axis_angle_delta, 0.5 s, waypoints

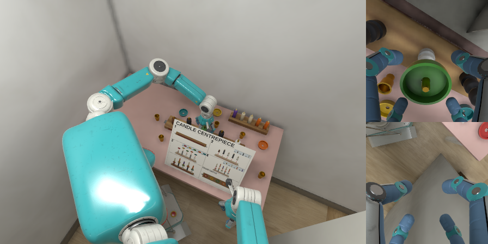R 337 -299 316, 0 1 -100, 55 -84 -1, 51, tips 0 -32 124, 33 0 123, 0 32 123, -32 0 123. L 505 169 122, 0 0 -100, -92 -39 0, 78, tips 0 45 123, 45 0 123, 0 -45 123, -45 0 123. Base. Camera 106 -351 1177, 24 48 -84, 89 -45 0

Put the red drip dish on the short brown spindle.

right position: 0.0 0.0 0.0; gripper: 5.1; index: 0.0 0.0 0.0; middle: 0.0 0.0 0.0; ring: 0.1 0.0 0.0
left position: -0.1 0.0 11.2; rotation: -0.34 -0.87 0.35 0.1; gripper: 7.8; thumb: 0.0 0.0 0.0; index: 0.0 0.0 0.0; middle: 0.0 -0.1 0.0; ring: 0.0 0.0 0.0
base: 0.0 0.0 0.0
